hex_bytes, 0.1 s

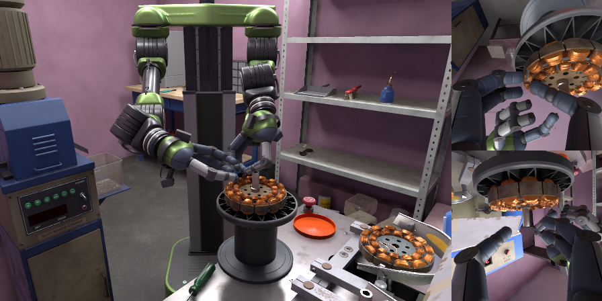R 7 258 612, 93 37 6, -7 1 100, 44, tips 0 -31 146, 12 30 147, -12 30 146. L 38 290 671, -36 89 -27, 60 0 -80, 8, tips 0 13 130, 12 -12 131, -12 -12 131. Camera 480, 0 33 94, 100 0 0

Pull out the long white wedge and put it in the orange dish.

800800800800800800A658008008008008008008008008008008027E4800800800F00800800800800800800800800800
